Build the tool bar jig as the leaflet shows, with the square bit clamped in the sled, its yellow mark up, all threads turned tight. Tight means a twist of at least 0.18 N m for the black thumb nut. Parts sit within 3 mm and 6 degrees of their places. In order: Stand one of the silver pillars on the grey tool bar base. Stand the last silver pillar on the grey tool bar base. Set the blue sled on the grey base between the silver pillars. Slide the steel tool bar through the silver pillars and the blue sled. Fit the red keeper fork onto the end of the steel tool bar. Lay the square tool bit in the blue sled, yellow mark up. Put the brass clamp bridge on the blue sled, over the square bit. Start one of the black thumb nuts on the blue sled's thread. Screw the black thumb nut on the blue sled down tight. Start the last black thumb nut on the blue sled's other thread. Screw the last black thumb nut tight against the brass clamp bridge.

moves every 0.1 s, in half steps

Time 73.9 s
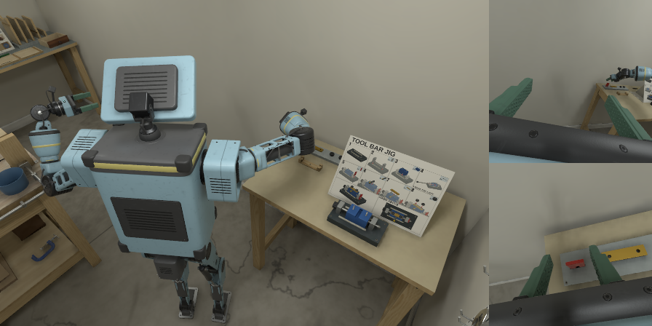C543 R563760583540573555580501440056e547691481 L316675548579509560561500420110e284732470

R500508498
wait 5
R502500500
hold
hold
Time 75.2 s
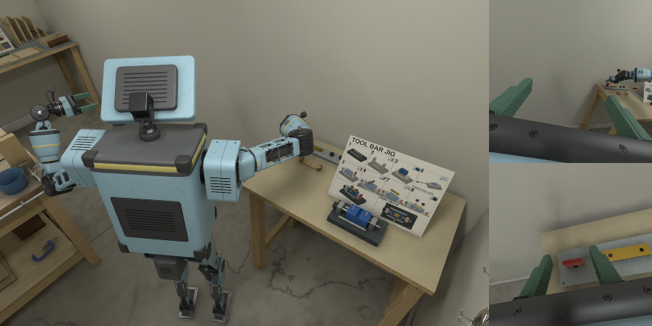C543 R563765583540573555580500441056e546693482 L316676548579509560561500420110e284732470

R500534502
R500526500
R500516500500500498460
R500506500500500498460
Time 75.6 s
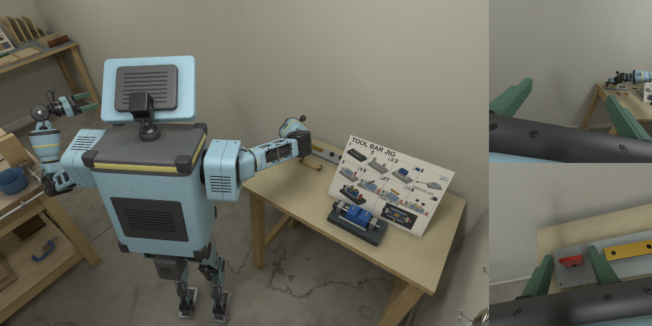C543 R563770583541573555580500441045e545696483 L316676548579509560561500420110e284732470

R500504500500500500460
R500502500500500500462
hold
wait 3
R500488500
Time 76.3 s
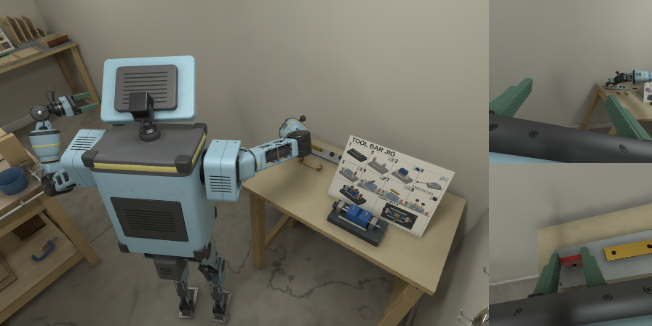C543 R563770583541572555580500441031e545696483 L316676548579509560561500420110e284732470

R500474496
R500464486
R500462470
R505458446500504502500
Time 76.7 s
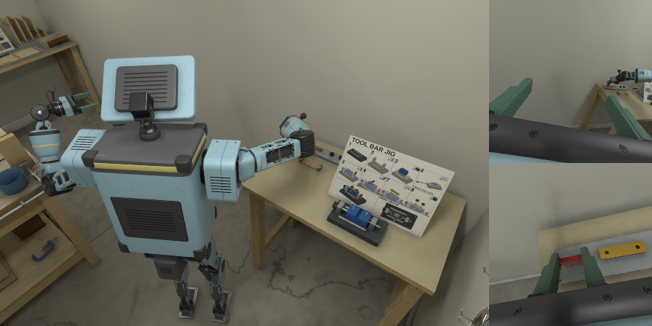C543 R563763580541572555580500441031e548693478 L316676548579509560561500420110e284732470

R511456424500510502500e535470432
R515456410498518500500
R515454404498524500500
R519458402500526500500
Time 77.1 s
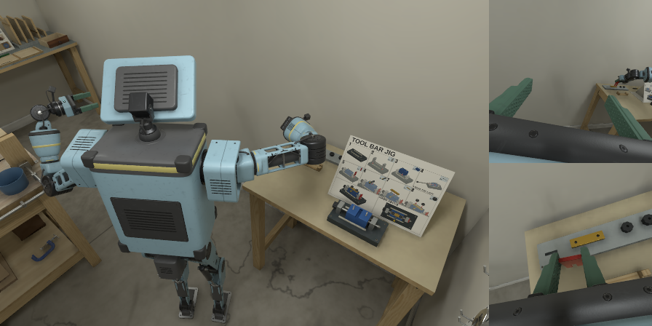C543 R566753561547573550573500431031e555687462 L316676548579509560561500420110e284732470

R523458402500528500500
R527460400500530502500
R529464400500530502500
R531466400498530500500
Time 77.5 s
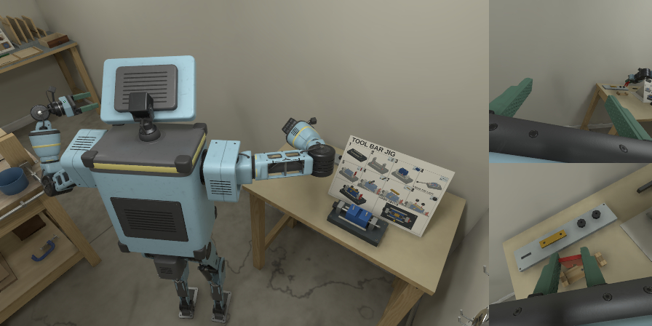C543 R572744539556573539556501417031e559686445 L316676548579508560561500420110e284732470

R533468398498532500500
R537470398500534500500
R539472398500534500500
R541476398498534500500e495508432
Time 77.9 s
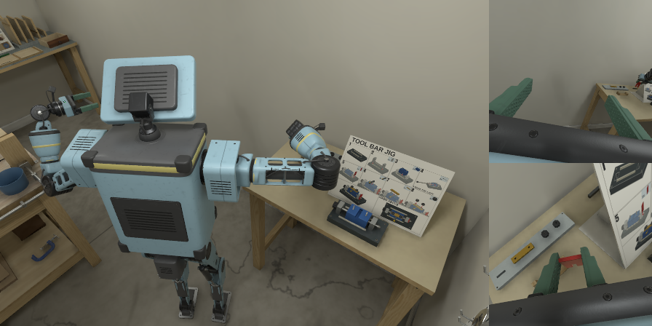C543 R580737517564573524534500406031e558685429 L316676548579508560561500420110e284732470

R543480398500534500500
R545484400500534500500
R547488398498536500500
R547492400498536500500
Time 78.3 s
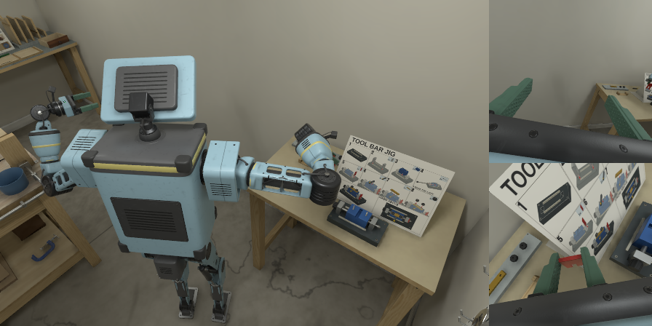C543 R590733495568573506509500400031e556687414 L316675548579508560561500420110e284732470

R549496400500534500500
R551500400500532500500e480508450
R551502402500532500500e480510456
R553508404500532500500e482506464
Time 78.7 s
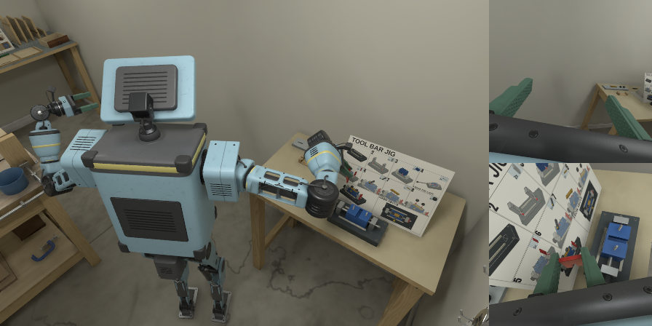C543 R601732473568573489483500401031e551688403 L316675548579508560561500420110e284732470

R553516406500532500500e484504470
R553518408500530500500e484504470
R553524408498530500500e488504478
R555530413500528500500e492504486
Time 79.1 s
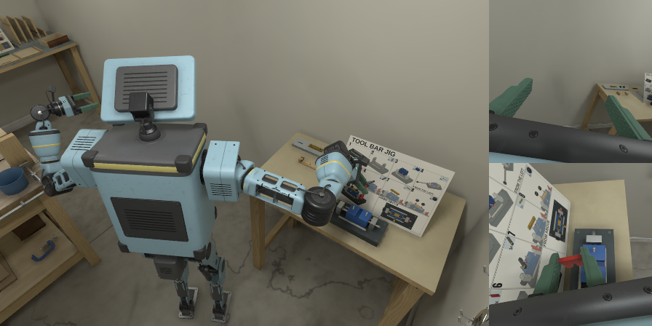C543 R613736452563573473460500408031e548689397 L316675548579508560561500420110e284732470

R553534416500526500500e494504490
R547538424500524498500e498504498
R541540436500520498500e502506504
R528536456500514500500
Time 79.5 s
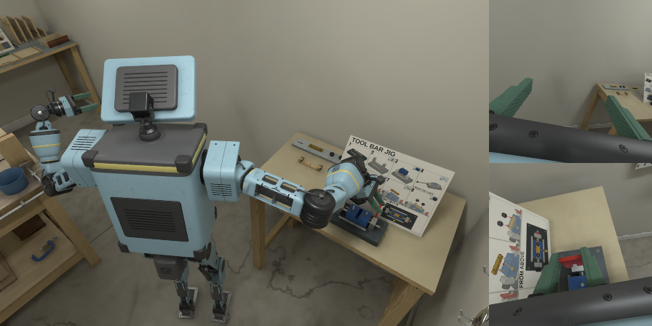C543 R624745436557573461444500417031e547690396 L316676548579509560561500420110e284732470

R516528476500508500500
R506520492500504500500
R500514500
hold
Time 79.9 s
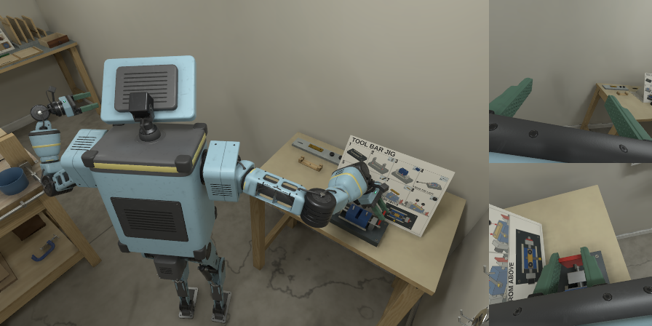C543 R626750432555573459441500420031e548690397 L316676548579509560561500420110e284732470

R500502500
hold
hold
R496498500
R494498500498502498500
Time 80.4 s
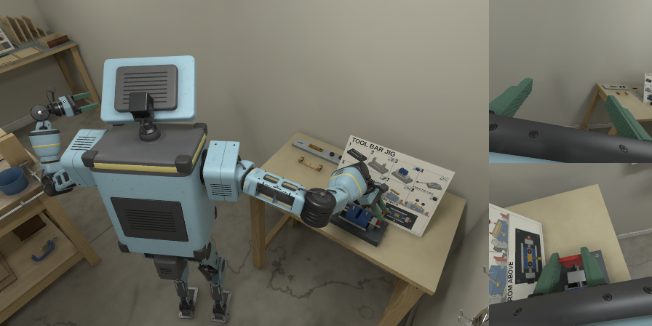C543 R626750433555573459441500419031e548690397 L316676548579509560561500420110e284732470

R494498500
R494500502
R496506502
R498512502
